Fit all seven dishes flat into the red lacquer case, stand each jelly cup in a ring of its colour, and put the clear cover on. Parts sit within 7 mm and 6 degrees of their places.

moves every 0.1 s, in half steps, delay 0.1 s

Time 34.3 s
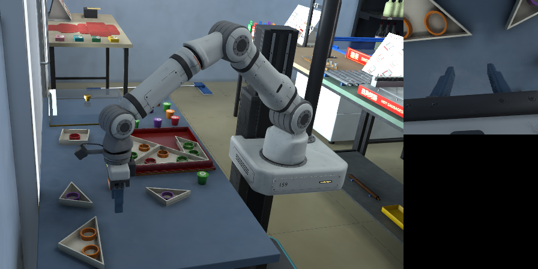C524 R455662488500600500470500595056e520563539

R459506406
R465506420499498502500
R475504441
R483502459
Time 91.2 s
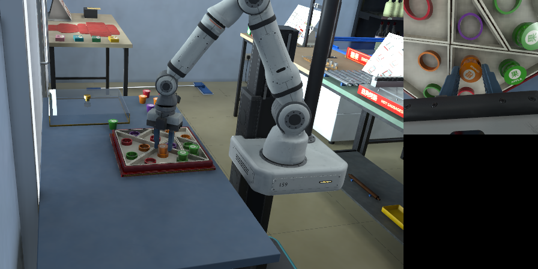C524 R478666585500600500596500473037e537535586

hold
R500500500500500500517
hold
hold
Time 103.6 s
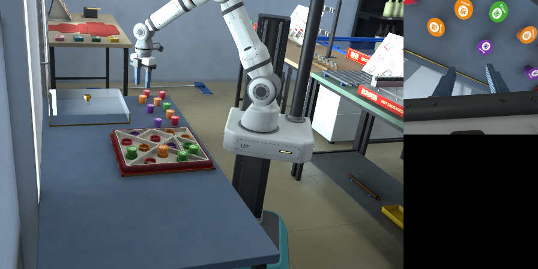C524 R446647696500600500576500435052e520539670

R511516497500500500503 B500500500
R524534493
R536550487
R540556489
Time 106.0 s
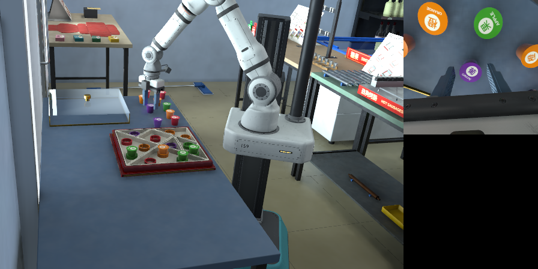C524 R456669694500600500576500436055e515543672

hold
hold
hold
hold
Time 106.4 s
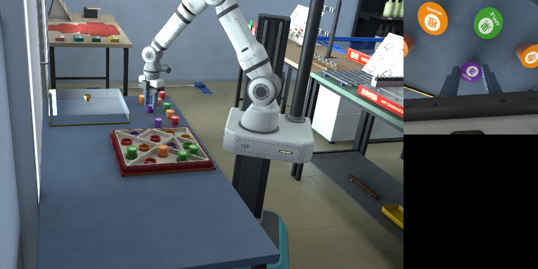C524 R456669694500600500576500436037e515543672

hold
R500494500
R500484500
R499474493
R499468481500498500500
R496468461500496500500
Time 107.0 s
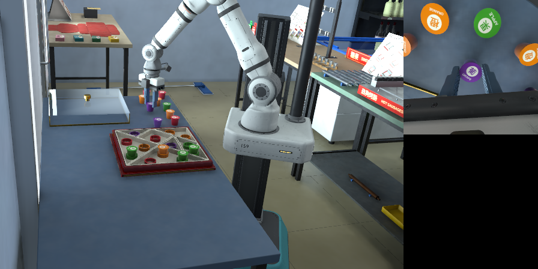C524 R456667693500600500576500436037e516541671

R494472438500496500500
R491476418500494500500
R492480405500492500500
R490482400500492500500
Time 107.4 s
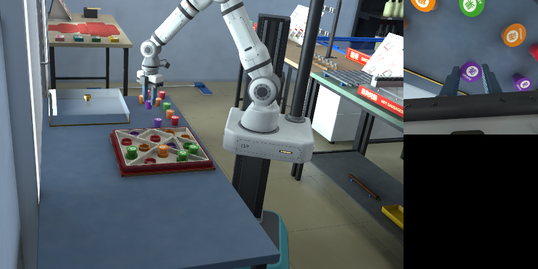C524 R455661682500600501578501438037e520538665

R492486396498492499500
R490486395498492499500
R490486395498490499500
R490488395500490500500
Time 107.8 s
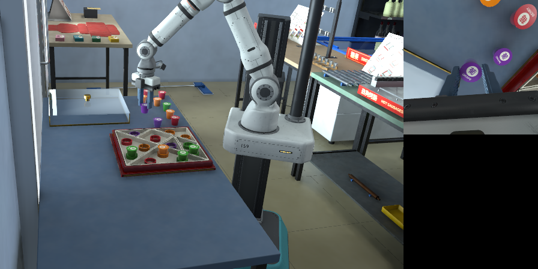C524 R453658661500600501582500443037e521537656

R489490397499492502500
R489496397499492502500
R491502398498492499500
R491508402498492499500
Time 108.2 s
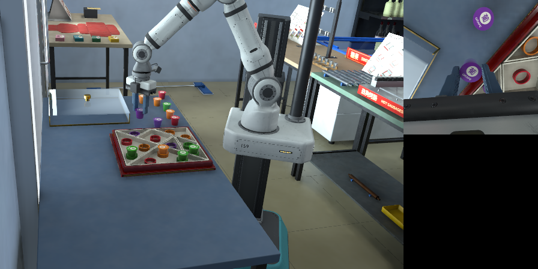C524 R451656640499600501585501448037e521537647

R491508414498494499500
R494508434500494500500
R496506452
R498506474
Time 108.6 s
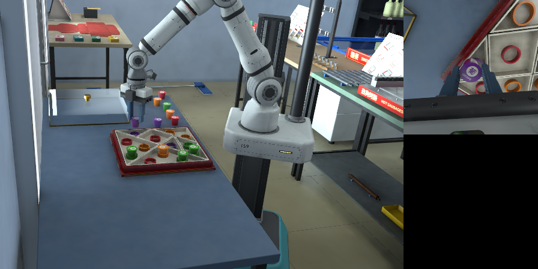C524 R449658623500600501588500452037e518539640

hold
hold
R500498500
hold
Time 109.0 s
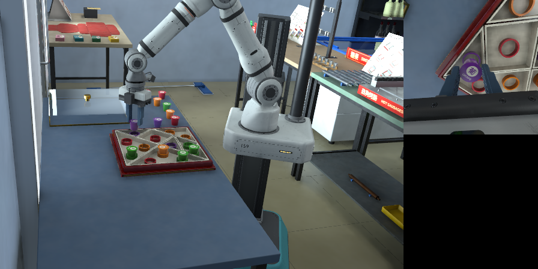C524 R449658619500600501588500452037e517540638

R500502500
R502512501
R503522499
R503528499
R501528498
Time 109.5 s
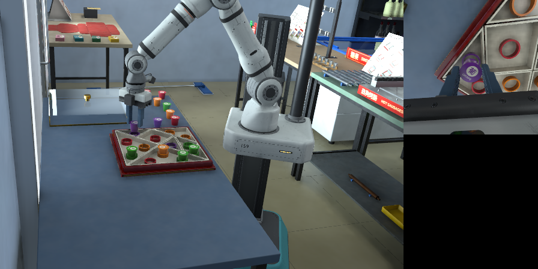C524 R449660619500600501588500452037e516541638

R500524500
R500516500
hold
hold
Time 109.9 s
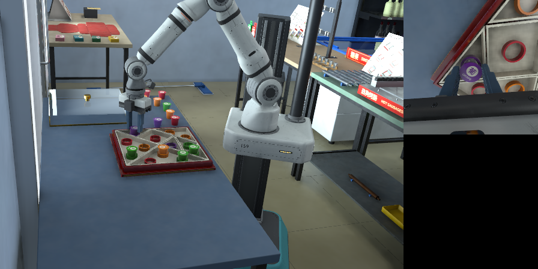C524 R449665619500600501588500452037e514543637

hold
R500500500500498500517
hold
hold
hold
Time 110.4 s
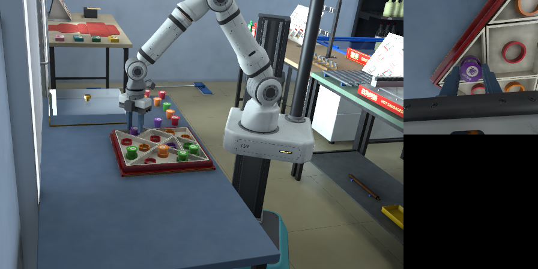C524 R449665619500600501588500453037e513543637

hold
hold
R500498500
R500486500
R501470503
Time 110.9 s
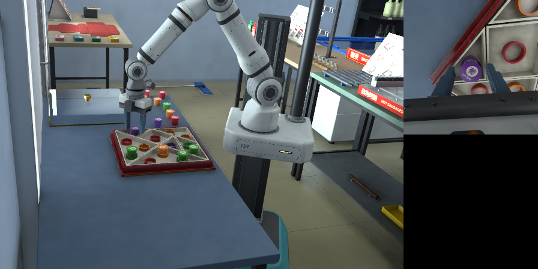C524 R449665619500600501588500453054e513543637

R509458518
R520458540
R535474571
R545492590
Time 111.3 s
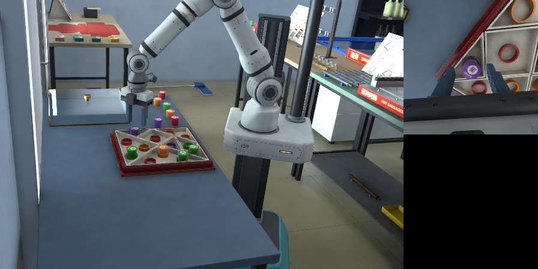C524 R451659623500600501588500453054e519539640

R550506601
R551512600
R547514591500500500500
R538514577
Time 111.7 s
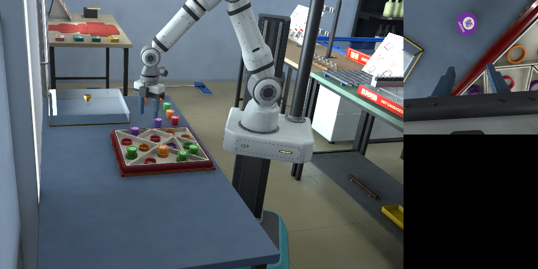C524 R460659642500600500588500453054e526534648

R528510558
R521508538
R510504519
hold
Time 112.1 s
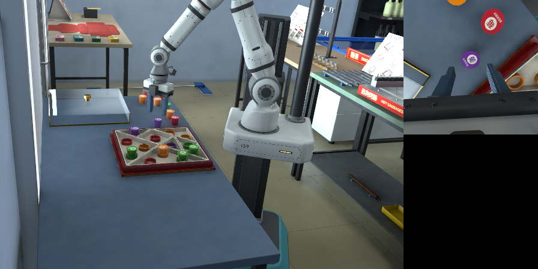C524 R467661654500600500588500453054e528533653

hold
hold
R500512500
R501526503
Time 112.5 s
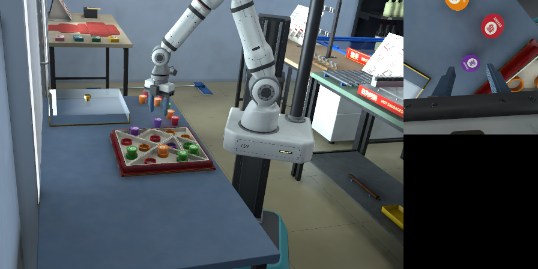C524 R467661655500600500588500453054e529533653

R501534503
R500534500
R500526500
R500520500
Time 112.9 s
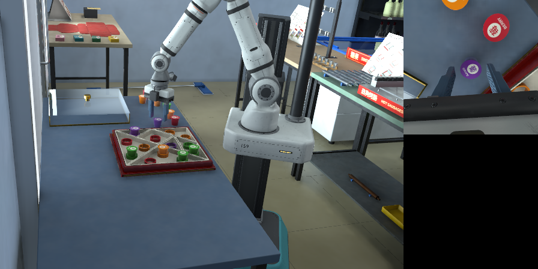C524 R467668655500600500588500453054e524535654

R500510500
hold
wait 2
R500500500500502500477
hold
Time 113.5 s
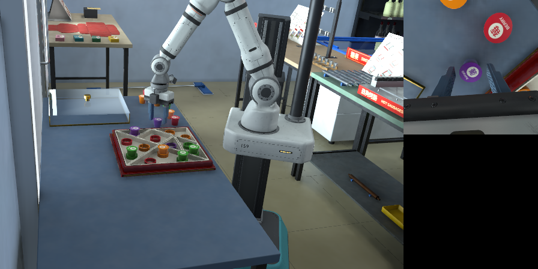C524 R467670655500600500588500453054e522536654

R500500500500500500500
hold
hold
hold
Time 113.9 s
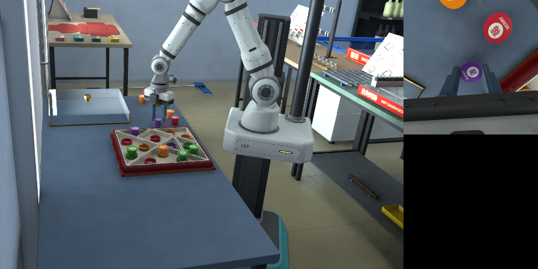C524 R467670655500600500588500453037e522536654

R500498500
R500490500
R501478498
R502468492
R504458484500498500500
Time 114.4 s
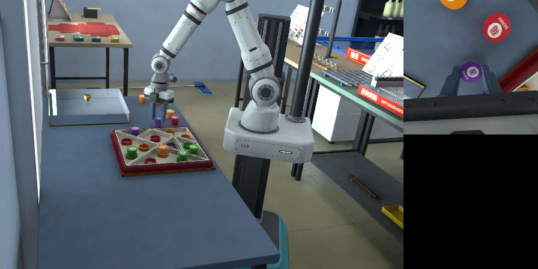C524 R467668655500600500588500453037e523535654

R509448471500496500500
R513442455500494500500
R519454433500490500500
R523474417500488500500
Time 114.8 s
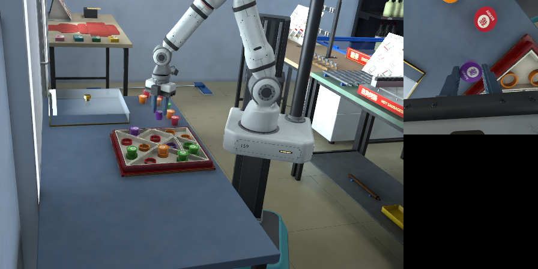C524 R469658650499600501589501455037e532531651

R528492409498488499500
R530502405498488499500
R530506405498486499500
R529508402500486500500
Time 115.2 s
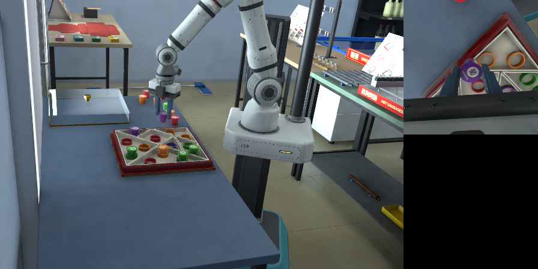C524 R474655632500600501593501462037e538530646

R529510402498486499500
R528512404498486499500
R525510414498488499500
R521510427500490500500
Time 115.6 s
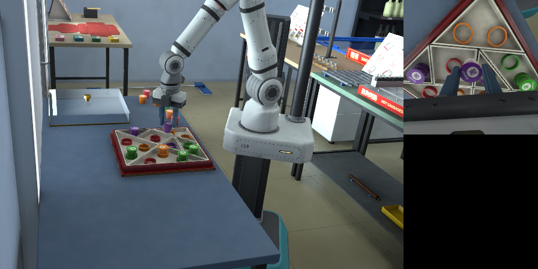C524 R480657613500600501596501472037e538530638

R516510448
R511510467498496499500
R504504484
hold
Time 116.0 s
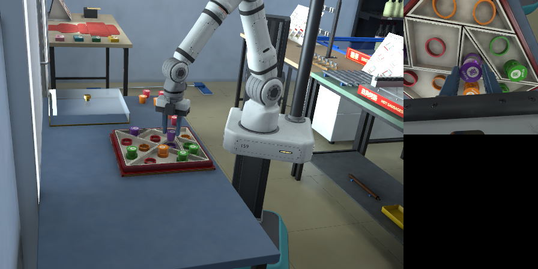C524 R484659601500600501597500477037e537532633

hold
R501500498
hold
R502506501
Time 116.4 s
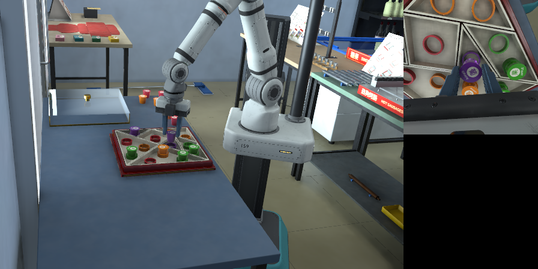C524 R484659600500600500597500477037e537532633

R503516504
R503526504
R502528501
R500526500
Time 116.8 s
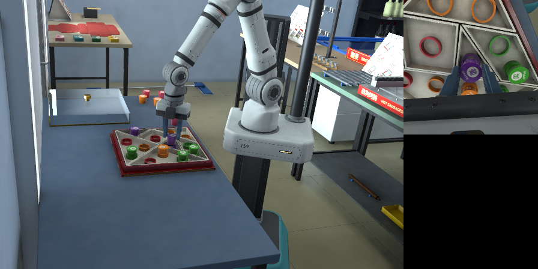C524 R484663601500600500597500477037e535532632

R500518500
R500512500
hold
hold
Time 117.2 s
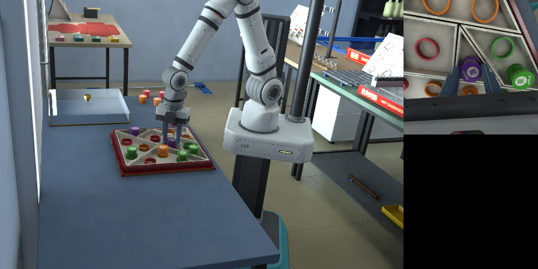C524 R484666601500600500597500477037e533534630

R500502500500500500517
hold
hold
hold
hold
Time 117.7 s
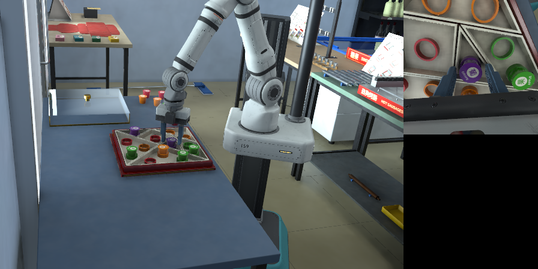C524 R484666601500600500597500477053e532534630

hold
R500496500
R500482500
R501468503
R500454518
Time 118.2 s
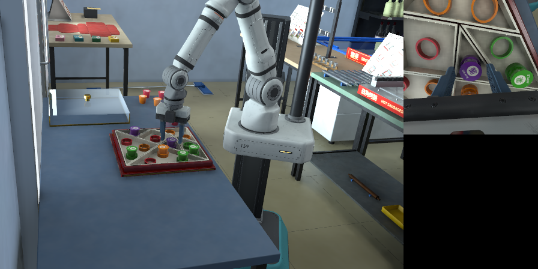C524 R484664601500600500597500477054e533534631

R499450540
R499464574
R501486600
R500502615
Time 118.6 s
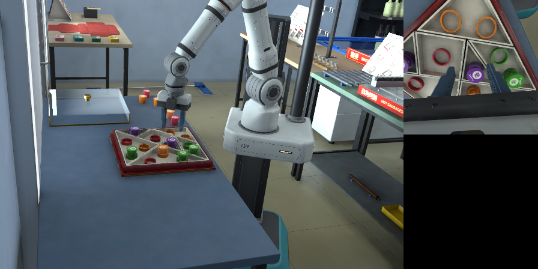C524 R484656611500600500597500477054e540530638

R499506617
R499510617
R502512616
R502514616
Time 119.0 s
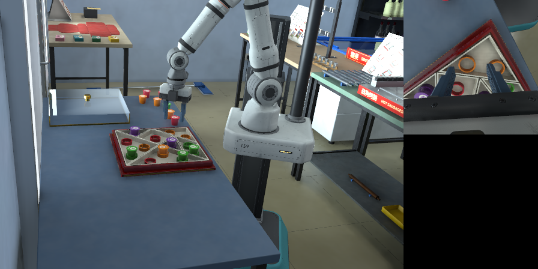C524 R484657634500600499597500477054e543528646

R500514615
R499514604
R499512588
R499510565
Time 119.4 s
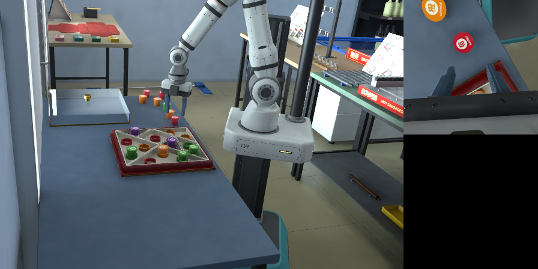C524 R484660656500600500597500477054e542528653

R501508546
R501504523
hold
hold
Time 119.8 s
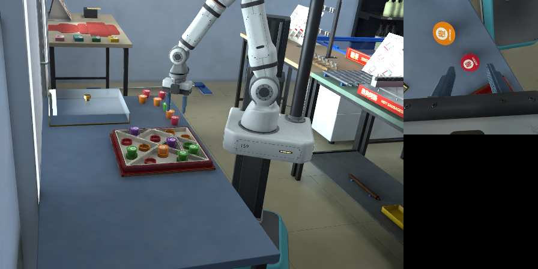C524 R484661664500600500597500477054e540529656

hold
R499514502500498500500
R498526504
R498534504
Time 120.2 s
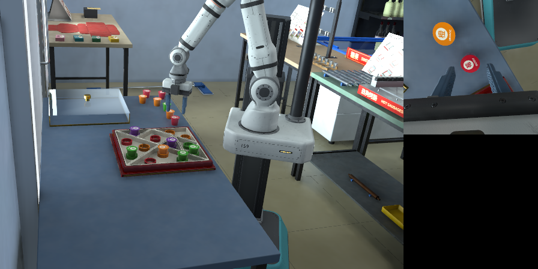C524 R484663664500600500598500478054e539529656

R499532502
R502528501
R500520500
R500510500
